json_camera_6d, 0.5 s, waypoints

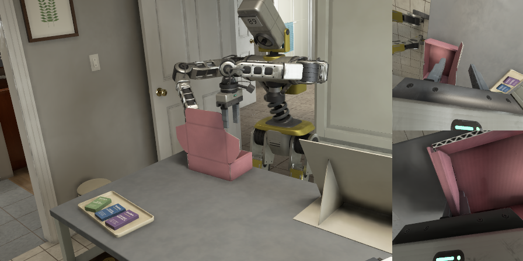R 12 138 1773, 8 95 31, 74 15 -66, 9. L 132 -31 1498, 9 94 32, -62 30 -73, 56. Base. Camera 1561, -9 -95 -31
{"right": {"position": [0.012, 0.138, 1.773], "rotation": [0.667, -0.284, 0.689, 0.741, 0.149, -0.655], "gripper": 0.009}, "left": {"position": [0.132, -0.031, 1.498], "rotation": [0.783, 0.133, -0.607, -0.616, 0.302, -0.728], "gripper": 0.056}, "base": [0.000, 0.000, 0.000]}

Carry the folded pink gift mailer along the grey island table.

{"right": {"position": [0.012, 0.138, 1.773], "rotation": [0.667, -0.284, 0.689, 0.740, 0.150, -0.655], "gripper": 0.000}, "left": {"position": [0.075, -0.038, 1.528], "rotation": [0.738, 0.149, -0.658, -0.670, 0.285, -0.686], "gripper": 0.022}, "base": [0.000, 0.000, 0.000]}
